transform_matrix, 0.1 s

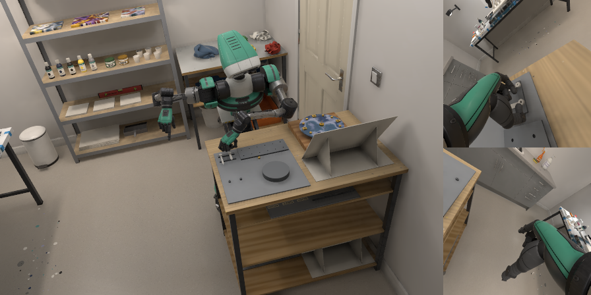R 400 -475 177, -1 0 -100, 94 -35 0, 70, tips 15 -12 123, 16 102 125, 6 44 74, -10 40 66, -22 39 60. L 493 -183 38, 0 1 -100, -14 99 1, 13, tips 17 -27 106, 18 -67 108, 6 -43 74, -9 -40 66, -21 -39 60. Base. Camera 2097 -416 1246, -80 10 -59, 21 97 -12
right matrix: 0.345 0.938 -0.005 0.400 0.938 -0.346 -0.003 -0.475 -0.005 -0.004 -1.000 0.177; gripper: 0.070; thumb: 0.015 -0.012 0.123; index: 0.016 0.102 0.125; middle: 0.006 0.044 0.074; ring: -0.010 0.040 0.066; little: -0.022 0.039 0.060
left matrix: -0.990 -0.140 -0.002 0.493 -0.140 0.990 0.009 -0.183 0.001 0.009 -1.000 0.038; gripper: 0.013; thumb: 0.017 -0.027 0.106; index: 0.018 -0.067 0.108; middle: 0.006 -0.043 0.074; ring: -0.009 -0.040 0.066; little: -0.021 -0.039 0.060
base: 0.000 0.000 0.000

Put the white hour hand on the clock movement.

right matrix: 0.345 0.938 -0.005 0.400 0.938 -0.345 -0.003 -0.475 -0.005 -0.004 -1.000 0.177; thumb: 0.016 -0.012 0.123; index: 0.015 0.105 0.124; little: -0.021 0.039 0.060
left matrix: -0.990 -0.140 -0.002 0.493 -0.140 0.990 0.009 -0.183 0.001 0.009 -1.000 0.034; gripper: 0.014; thumb: 0.017 -0.026 0.106
